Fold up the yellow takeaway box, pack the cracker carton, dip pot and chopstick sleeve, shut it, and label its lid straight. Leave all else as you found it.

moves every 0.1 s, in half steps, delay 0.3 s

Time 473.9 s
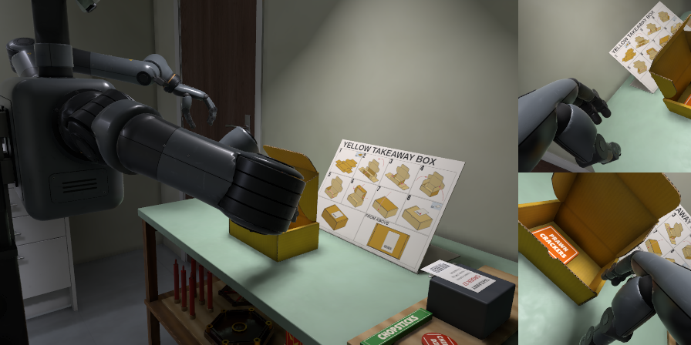C514 R509586476505600497572499569087t517495624i528597626m506599625r483599621e497544369 L454538573520598505405520476040t517481624i526425625m506425624r485425621e333491548

R543500433497494497500e428542460
R558502416497492497500e440492438
R569502407495490495500e449466435
R577500407495488495500e454466446
R580500410495488495500
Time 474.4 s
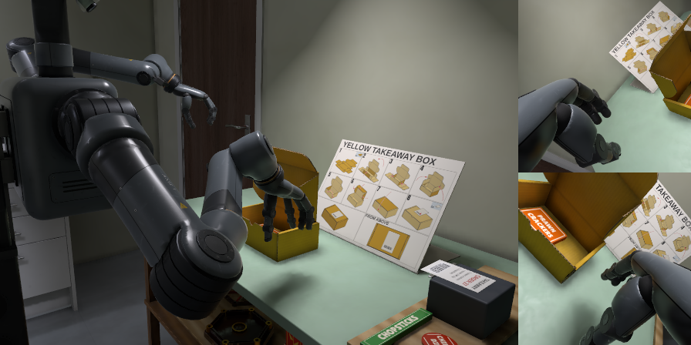C514 R519586459507600496568499573087t517495624i528597626m506599625r483599621e478559357 L454538573520598505405520476040t517481624i526425625m506425624r485425621e333491548

R584500413495488495500
R584500417495488495500
R584500417495488495500
R582500419495490495500
R579500424495492495500
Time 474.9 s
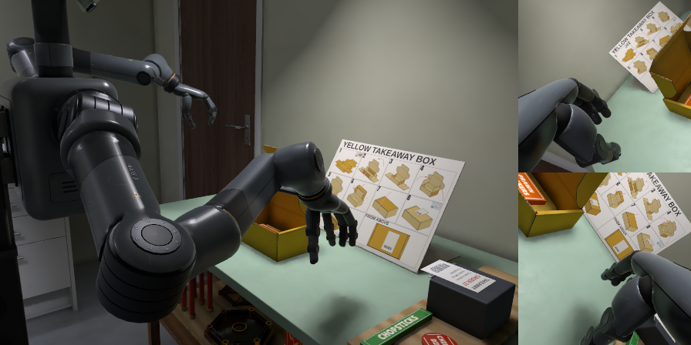C514 R543586433512599493558499581087t517495624i528597626m506599625r483599621e469552347 L454538573520598505405520476040t517481624i526425625m506425624r485425621e333490548

R573500429495492497500
R568502431497492497500
R561506436499494498500
R553514440497496497500
R548526445497496497500
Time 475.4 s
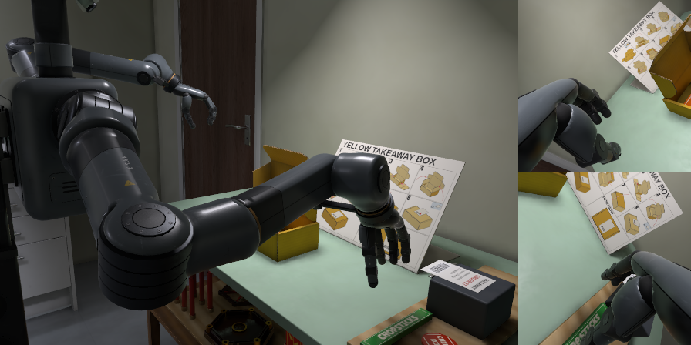C514 R563586413516598491551499586087t517495624i528597626m506599625r483599621e471547346 L454538573520598505405520476040t517481624i526425625m506425624r485425621e333490548

R545540448499496498500
R542550453
R536550458498498499500
R521534475
hold
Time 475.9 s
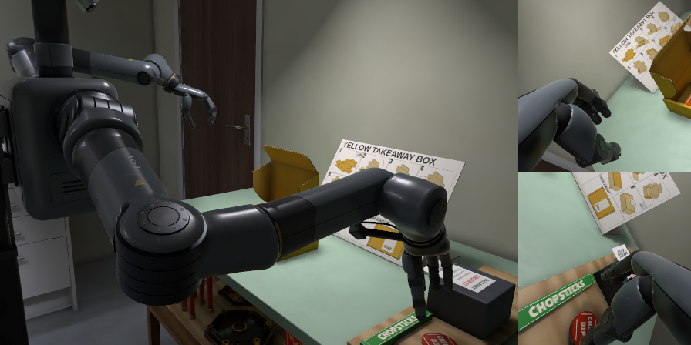C514 R575594400518598491548499588087t517495624i528597626m506599625r483599621e475549349 L454538573520598505405520476040t517481624i526425625m506425624r485425621e333490548

hold
hold
hold
hold
R503522497t500505500i500501499m500495500r500495500
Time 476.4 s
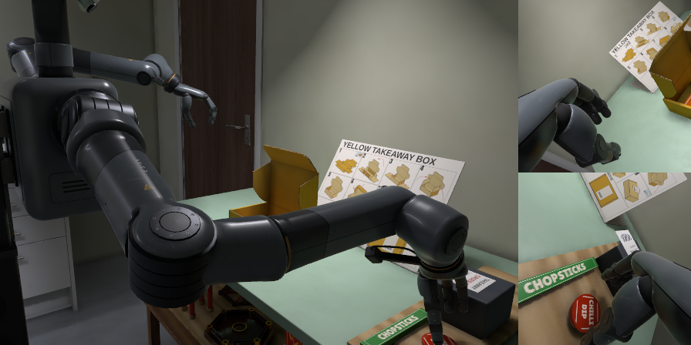C514 R577599397518598490547500588087t517495624i528597626m506599625r483599621e476550351 L454538573520598505405520476040t517481624i526425625m506425624r485425621e333490548

R505542495499500498500i500501499
R503550497i500502498m500495500r500495500
R501542498t500504500i500503498m500495500r500495500
R500526500t500504500i500504498m500495500r500495500
Rt500504500i501505498m500495500r500495500
